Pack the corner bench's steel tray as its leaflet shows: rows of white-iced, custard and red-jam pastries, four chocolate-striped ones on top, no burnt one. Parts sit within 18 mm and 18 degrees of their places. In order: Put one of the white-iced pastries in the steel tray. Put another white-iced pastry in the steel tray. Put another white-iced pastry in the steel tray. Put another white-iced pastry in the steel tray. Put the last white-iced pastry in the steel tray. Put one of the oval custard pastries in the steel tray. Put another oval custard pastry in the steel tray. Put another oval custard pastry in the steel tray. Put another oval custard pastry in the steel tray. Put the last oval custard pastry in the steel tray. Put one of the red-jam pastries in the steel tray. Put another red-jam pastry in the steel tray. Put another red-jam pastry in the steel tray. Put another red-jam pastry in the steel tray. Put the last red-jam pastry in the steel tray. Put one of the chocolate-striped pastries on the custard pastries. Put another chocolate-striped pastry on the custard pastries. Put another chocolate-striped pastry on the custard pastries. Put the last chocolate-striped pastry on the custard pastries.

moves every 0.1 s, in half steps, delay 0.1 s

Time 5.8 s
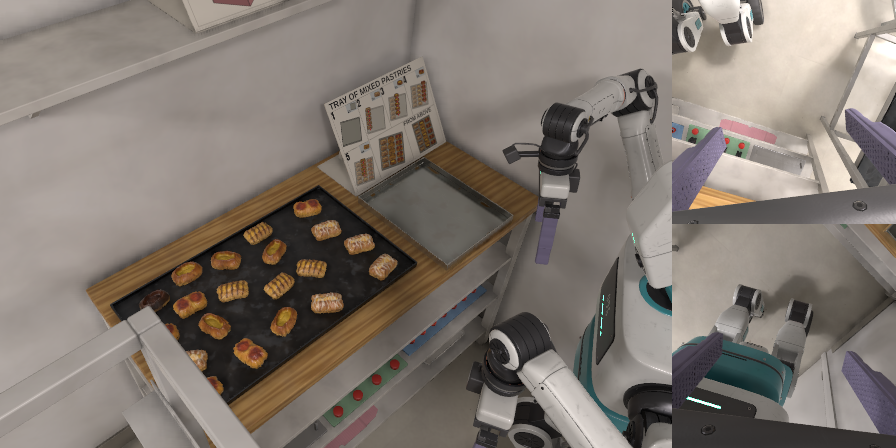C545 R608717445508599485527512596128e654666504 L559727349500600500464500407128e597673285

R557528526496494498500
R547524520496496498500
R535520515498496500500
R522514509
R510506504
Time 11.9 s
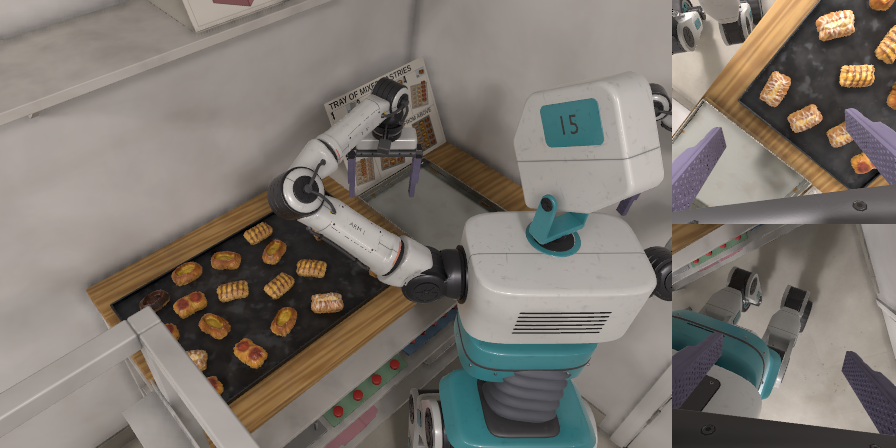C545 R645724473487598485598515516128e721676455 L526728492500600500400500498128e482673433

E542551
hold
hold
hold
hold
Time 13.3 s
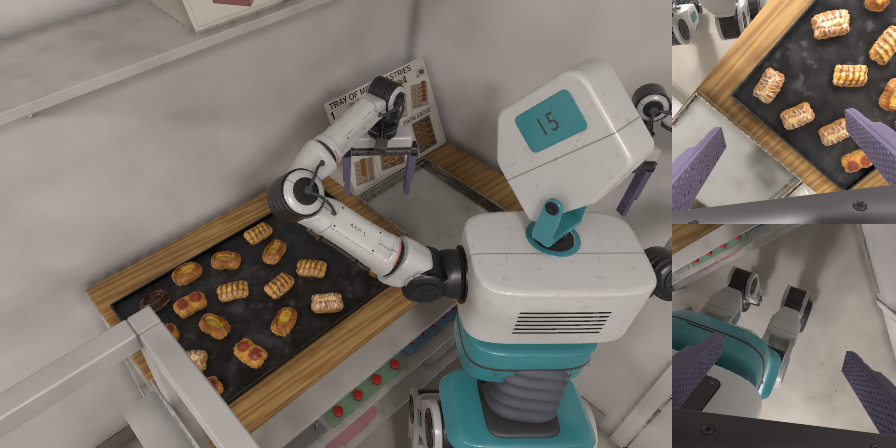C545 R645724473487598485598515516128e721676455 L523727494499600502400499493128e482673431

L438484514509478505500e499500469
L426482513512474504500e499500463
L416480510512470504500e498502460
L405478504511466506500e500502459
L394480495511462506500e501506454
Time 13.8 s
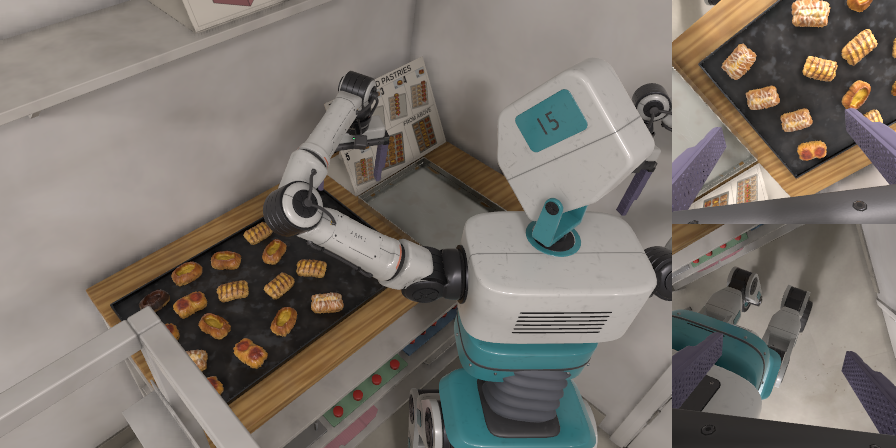C545 R645724473487598485598515516128e721676455 L504722497495599511404498471128e481673423

L386480486512460504500e500510449
L378484474512460504500e498514448
L372490462512458504500e500516446
L370498448510454503500e500520446
L370504435507454501500e500526449
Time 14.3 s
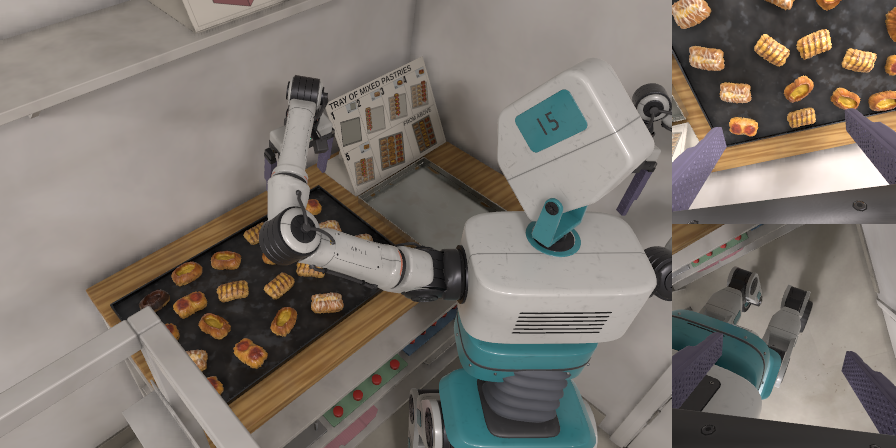C545 R645724473487598485598516516128e721676455 L473718492487598518422501438128e480677409

L373514425506454499500
L378528416504454498500
L386540406502456497500e499538453
L395550401501458496500e496544456
L409560399499458494500e498544460
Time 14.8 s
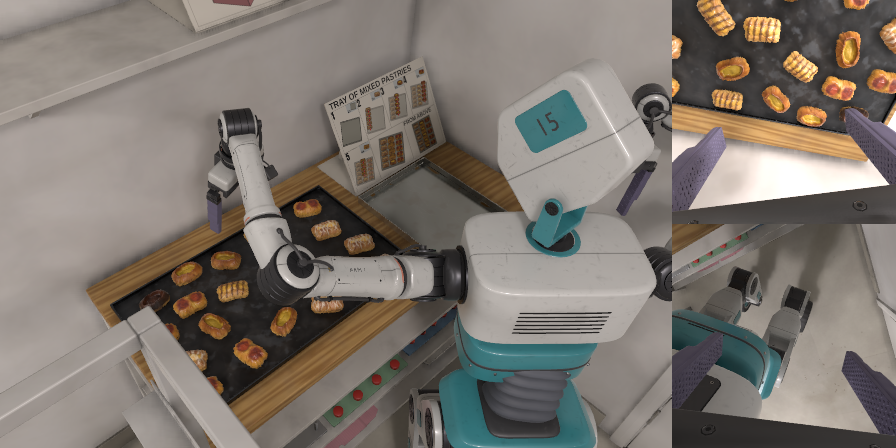C545 R645724473487598485598516516128e721677455 L440723471483597518454508411128e480687395

L422570399496460492500e499544466
L435576399495464491500e498546470
L448580405495468491500e498546473
L460582412493472489500e500546477
L471580421493474489500e498544483
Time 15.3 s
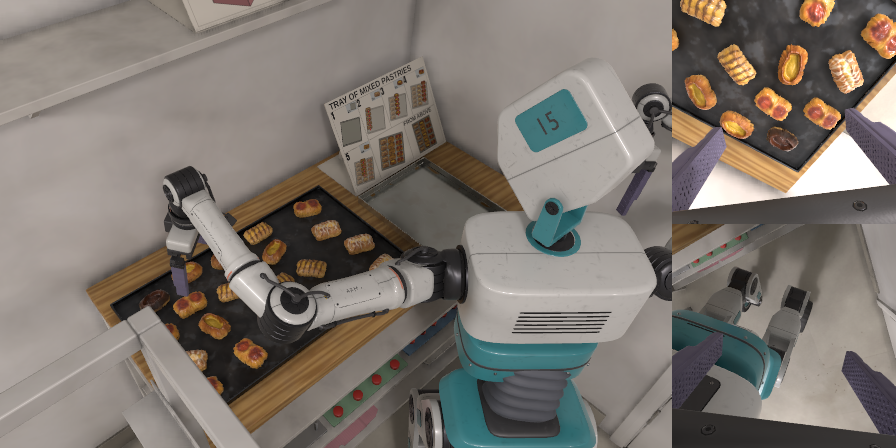C545 R645724473487598485598516516128e721676455 L420743444487599511488509401128e479700386

L479576430493478489500e501538486
L486572440493480489500e500536490
L493564448493484489500e497536495
L497554459493488492500e498526496
L499546466495490493500e502522494
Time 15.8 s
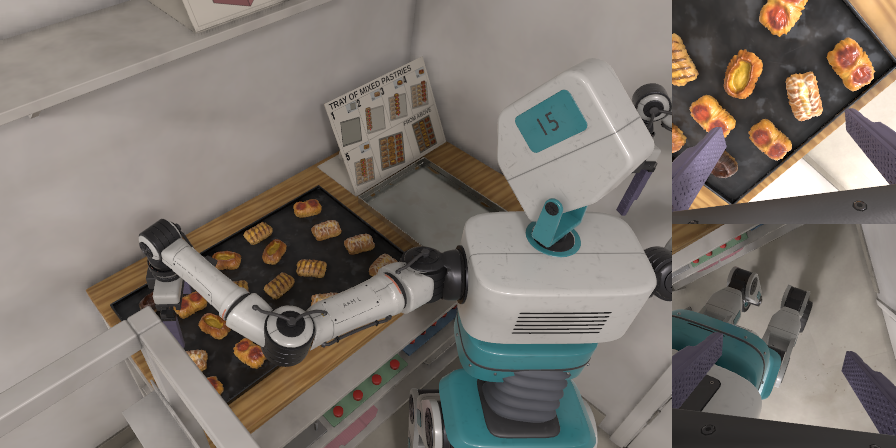C545 R645724473487598485598515516128e721676455 L415763426496600503509504400128e479711383

L500534474495492496500e500516497
L501522486497496498500e502508497
L502512491498498499500e502504497
Le501502498
hold
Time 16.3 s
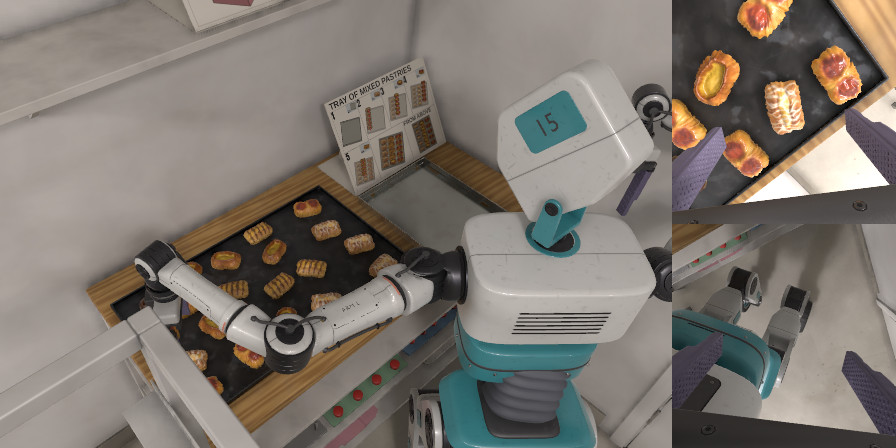C545 R645724473487598485598515516128e721677455 L415772420500600500515500401128e479714382

hold
L496518505500498500460
L493540505500498500460
L495552503500498500460
L498554503500498500460
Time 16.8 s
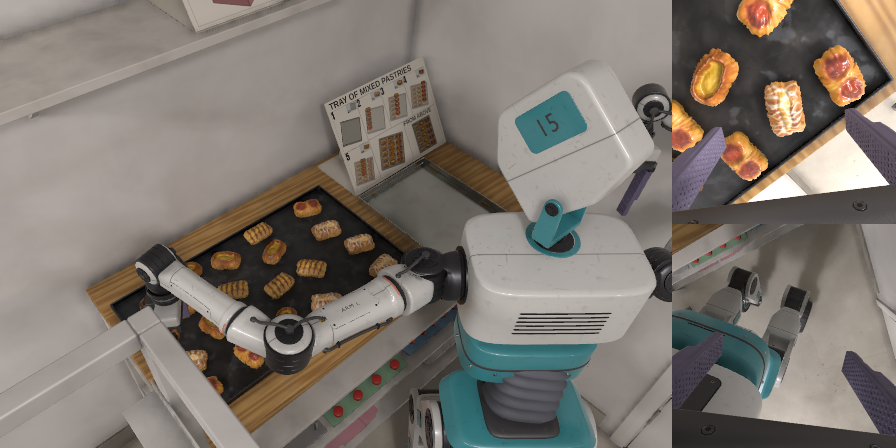C545 R645724473487598485598515516128e721677455 L414776420500600500516500401122e479716382

L499548502500498500461
L499538502500498500500e497518500
L500520500
hold
hold
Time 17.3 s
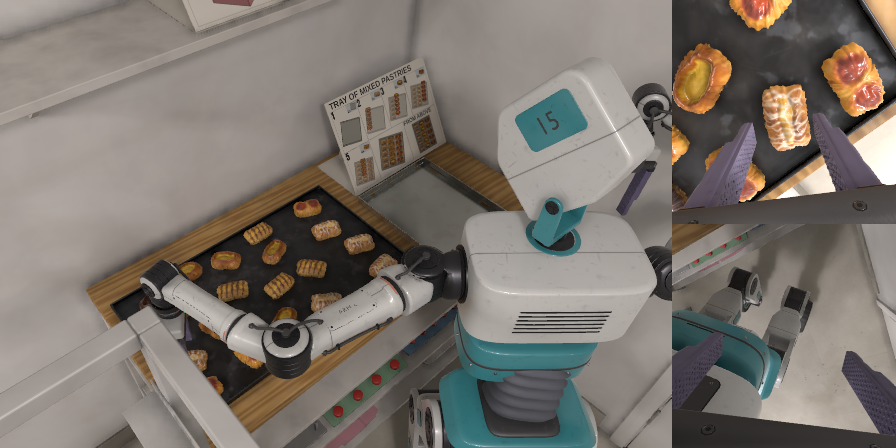C545 R645724473487598485598515516128e721676455 L414787421500600500518500402061e478719382

hold
L500500500
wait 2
L500526500500498500500
L501548498500496500500
L500548500
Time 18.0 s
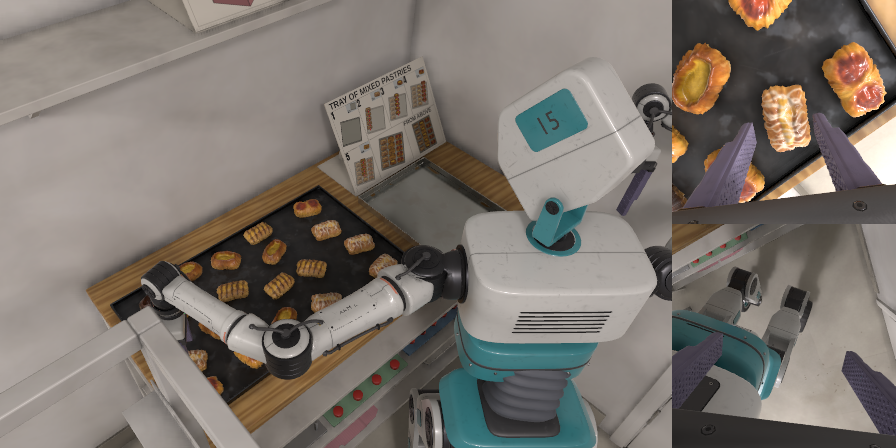C545 R645724473487598485598515516128e721676455 L414789420500600500518500402061e478720382

L502534501502498501500
L502518501
hold
hold
hold
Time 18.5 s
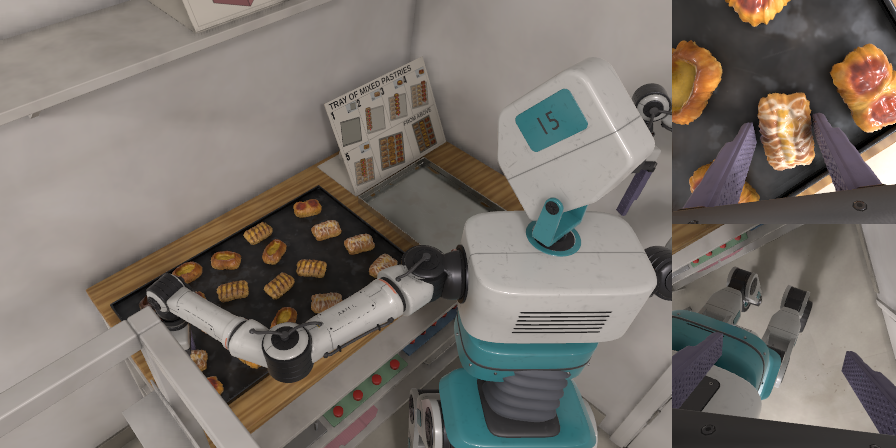C545 R645724473487598485598515516128e721676455 L414797420500600500520500402061e479722382

L500500500500500500485
hold
hold
hold
hold
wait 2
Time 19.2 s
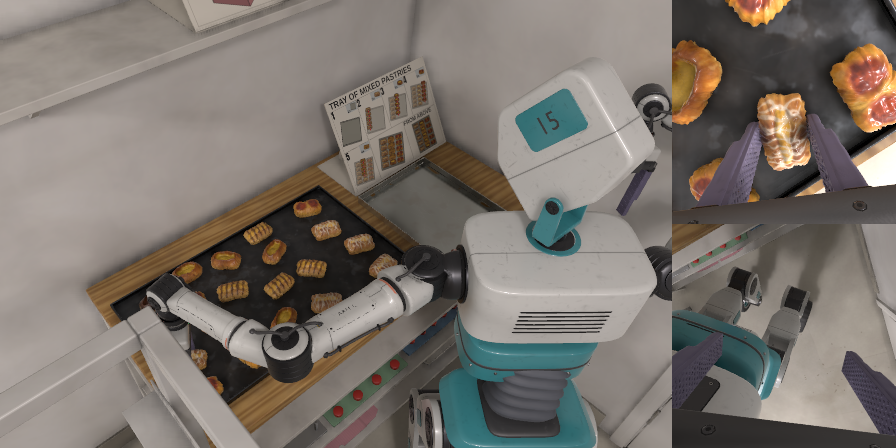C545 R645724473487598485598515516128e721676455 L414797420500600500520500402048e479722382

hold
L500482500
L502460501e497492500
L511440512498498499500e500488497
L524434527500496500500
L543448549500494500500
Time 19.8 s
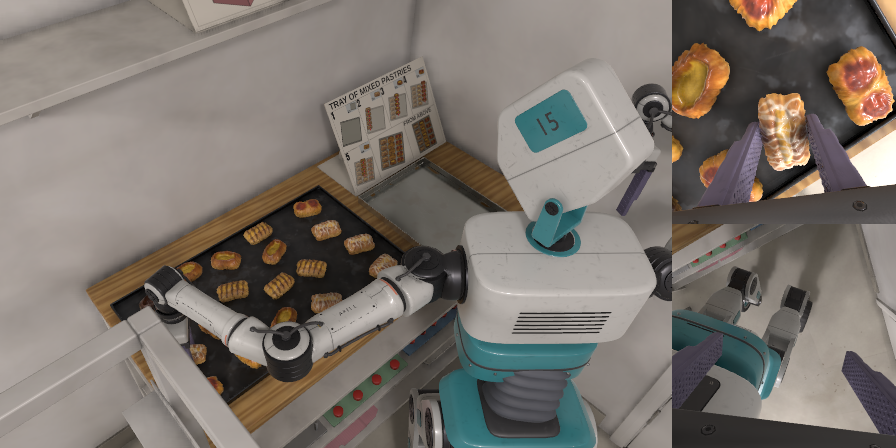C545 R645724473487598485598515516128e721676455 L415789422500600500521500402047e479720382

L560466569500492500500
L569480580500492497500
L570486582500492497500e491504511
Re500500500 L570490582501492498500
L572492580501492498500e486500524
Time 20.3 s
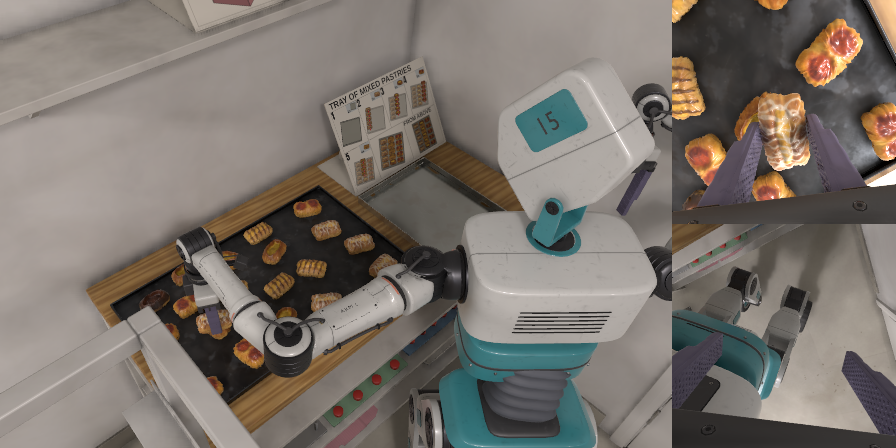C545 R645724473487598485598515516128e721676455 L431780440500600499527500404047e478717382

L573494581501492498500e483496528
L570492582501492498500
L570494582501492498500
L572498580501492498500
L572498580500490500500
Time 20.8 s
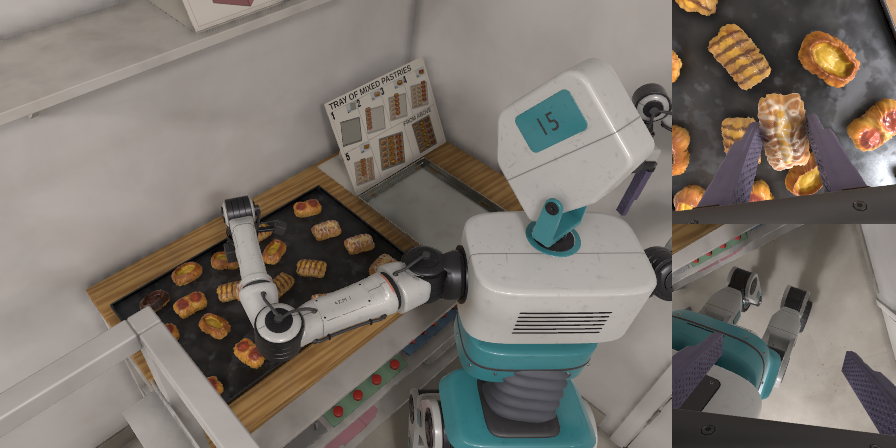C545 R645724473487598485598515516128e721676455 L450778462500600500535500406047e473717391

L570498582501490498500
L570498582501492498500
L572498580501492498500
L572498580501492498500
L570498582501492498500
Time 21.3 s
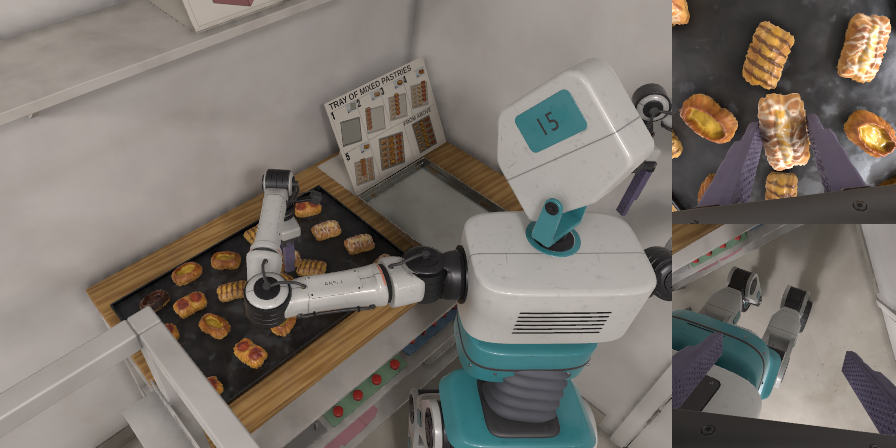C545 R645724473487598485598515516128e721676455 L470777484500600500543500410047e467717409

L570500582500492500500
L570500582500492500500
L570500582501492498500
L570500582501492498500
Re501500498 L572502580501492498500e521502596
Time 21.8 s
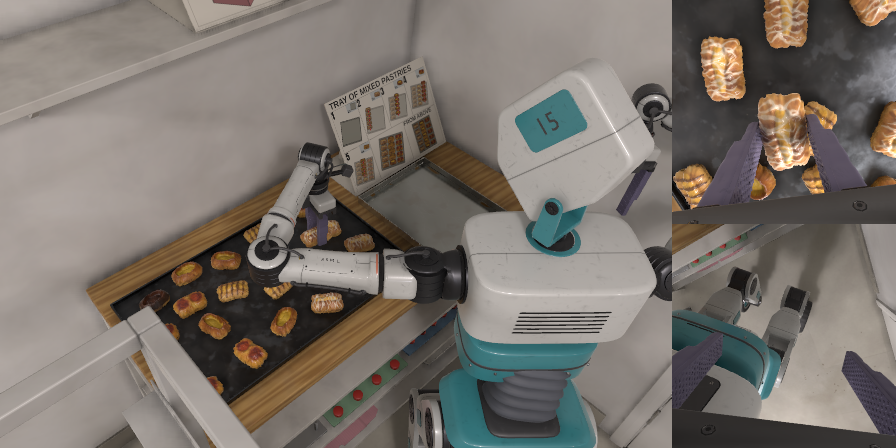C545 R645724473487598485598515516128e721676455 L489777506500600499550499413047e466720436

L572502580502492501500e528498594
L570502582502492501500e535498594
L570504582501492498500
L570504582503492500500
L572506580503492500500
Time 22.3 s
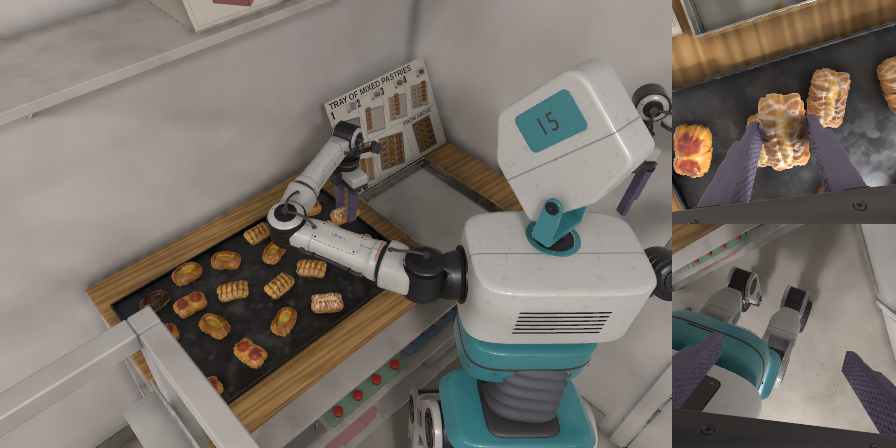C545 R645724473487598485598515516128e721676455 L508778528500600499556499417047e475720462

L572508580503492500500
L569510580502492501500
L567514579500492500500
L562520573501492498500
L548528556503494500500
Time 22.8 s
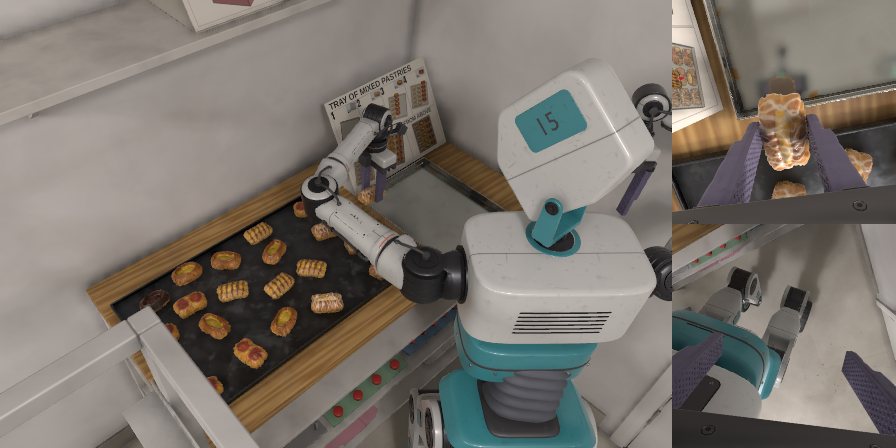C545 R645724473487598485598515516128e721676455 L528781550500600499563499422047e493721485

L531532538503496500500
L513522518
L503508505502498501500
hold
hold
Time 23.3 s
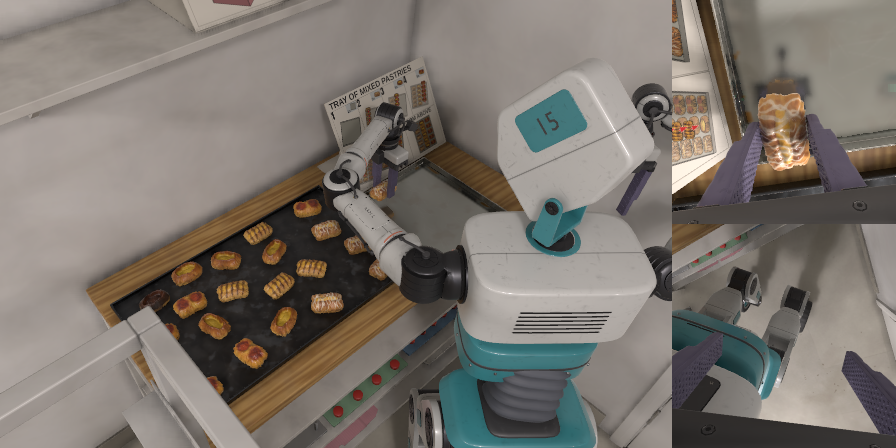C545 R645724473487598485598515516128e721676455 L535786559500600499566499425047e503723492

hold
hold
L498526503
L495550506501502498500
L495552503
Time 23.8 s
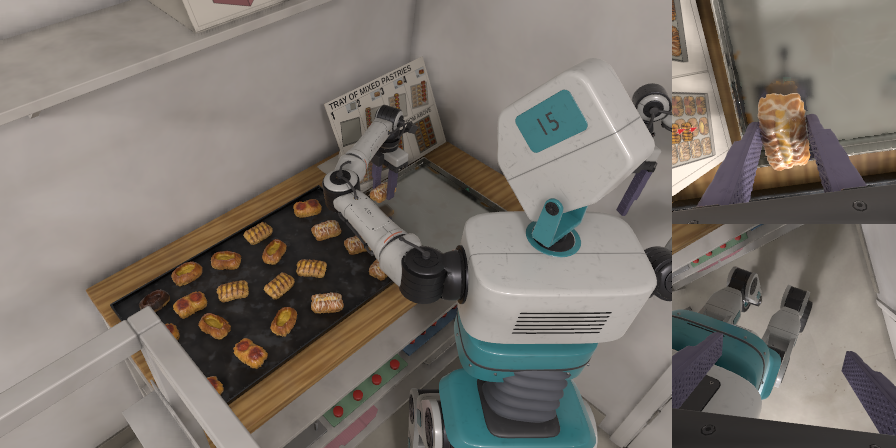C545 R645724473487598485598515516128e721676455 L535790559500600500566500425047e503724491

L497538500
L500520500
hold
hold
L500500500500500500514
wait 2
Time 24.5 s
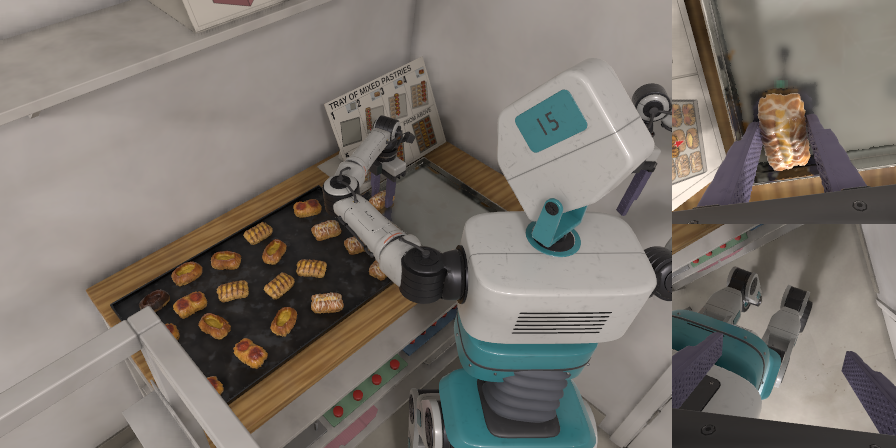C545 R645724473487598485598515516128e721676455 L535797560501600500565500424047e503728491

hold
hold
hold
L500496500
L500472500
L497446498502502501500
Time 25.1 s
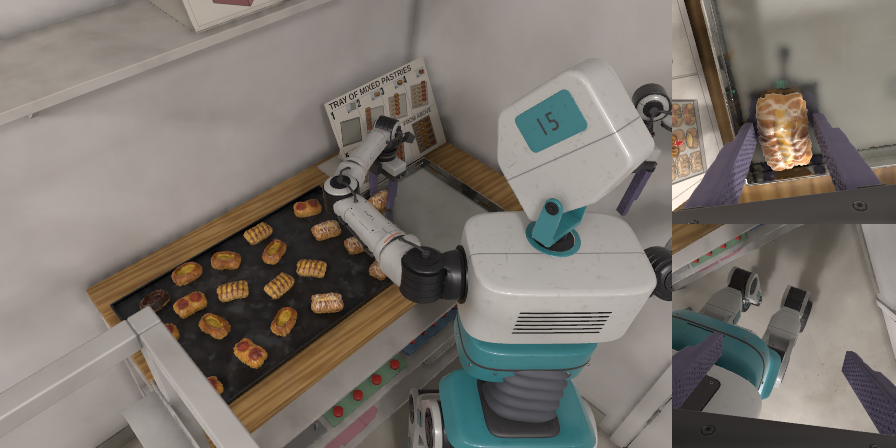C545 R645724473487598485598515516128e721676455 L535797560501600500565500424061e503728491

L480432484502508501500
L461432469499514502500
L441450453497516500500
L428472443498516499500
L419486438500516500500
